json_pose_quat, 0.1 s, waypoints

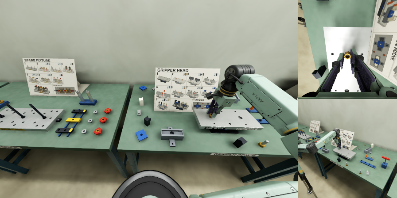R 621 -350 107, 0 0 -100, 100 0 0, 17. Base. Head 1 41. Camera 240 2 537, 76 2 -65, 2 -100 0
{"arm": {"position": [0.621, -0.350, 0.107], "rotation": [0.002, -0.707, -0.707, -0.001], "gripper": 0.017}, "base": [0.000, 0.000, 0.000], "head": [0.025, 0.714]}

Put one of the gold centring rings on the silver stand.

{"arm": {"position": [0.621, -0.351, 0.096], "rotation": [0.002, -0.707, -0.707, -0.002], "gripper": 0.000}, "head": [0.041, 0.714]}
